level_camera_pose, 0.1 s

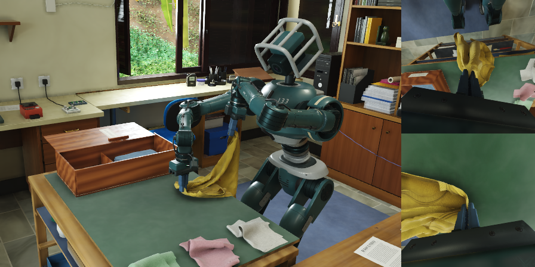R -46 713 1421, -1 100 -1, -77 -1 -64, 3. L 145 532 1588, -17 98 -5, 26 -1 -96, 3. Base. Camera 764, 1 32 95, 100 -3 0
R489678605499600499423499436003 L536633647483598495526499404003 B500500500

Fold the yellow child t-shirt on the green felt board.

R488678605499600499424499436003 L536633647483598495526499404000 B547500499
